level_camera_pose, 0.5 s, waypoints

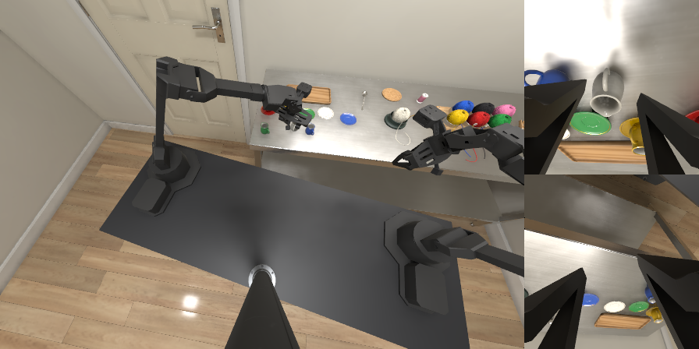R 431 469 279, -15 94 30, -89 0 -45, 42. L 131 587 524, 19 94 29, -83 0 55, 42. Camera 665, 0 90 43, 100 0 0
R608617320485594530411500455042 L533647381519594529417500555042

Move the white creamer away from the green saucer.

L535647380512594533406500534042
